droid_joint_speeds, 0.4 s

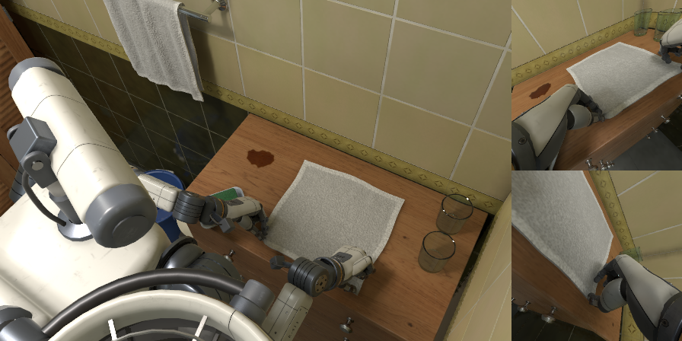R joints -26 13 12 130 0 -66 -10, 327 -316 15, 3 -39 -92, 100 5 1, 12, tips 14 28 124, 15 66 125, 7 43 74, -10 40 66, -21 39 60. L joints 35 29 -85 120 2 -67 91, 315 -65 15, -6 -37 -93, -98 17 -1, 0, tips 18 -44 126, 18 -58 126, 6 -45 63, -10 -43 56, -22 -42 51. Torso joints 640. Camera -62 -431 1011, 43 39 -81, 55 -83 -11

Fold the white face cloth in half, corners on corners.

[0.00, -0.02, -0.01, 0.00, -0.04, 0.01, 0.01, 1.00, 0.001, 0.022, -0.008, 0.003, -0.018, -0.007, 0.000, 0.000, -0.007, 0.000, 0.000, -0.005, 0.001, 0.001, -0.006, 0.00, 0.00, 0.00, 0.00, 0.00, 0.00, 0.00, 1.00, 0.000, 0.000, 0.000, 0.000, 0.000, 0.000, 0.000, 0.000, 0.000, 0.000, 0.000, 0.000, 0.000, 0.000, 0.000, -0.001]
